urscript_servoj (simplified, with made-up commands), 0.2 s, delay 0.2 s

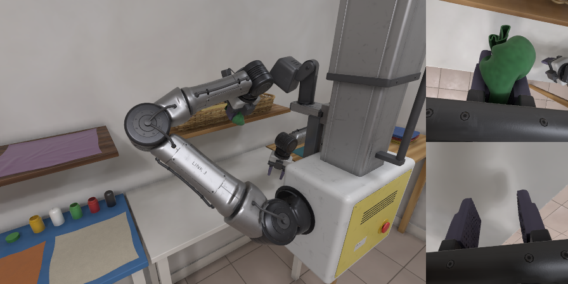R joints 92 46 -93 136 80 -83 -34, 382 -142 71, 17 8 -98, -80 -57 -19, 46. L joints 137 38 -77 124 104 -101 88, 347 128 429, 66 0 -75, 0 -100 0, 16. Torso joints 345. Base. Camera -268 561 664, 79 -45 -41, -51 -86 -4
right: servoj([1.6042, 0.8030, -1.6155, 2.3777, 1.3973, -1.4561, -0.5951])
right: rq_move(131)
left: servoj([2.3969, 0.6714, -1.3408, 2.1671, 1.8077, -1.7684, 1.5312])
left: rq_move(211)
set_torso([0.345])
set_base([0.000, 0.000, 0.0000])

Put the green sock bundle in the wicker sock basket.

right: servoj([1.6049, 0.8027, -1.6150, 2.3775, 1.3985, -1.4567, -0.5951])
left: servoj([2.4448, 0.6328, -1.3879, 1.9379, 1.7567, -1.7704, 1.3279])
left: rq_move(224)
set_base([0.000, 0.000, -0.0001])
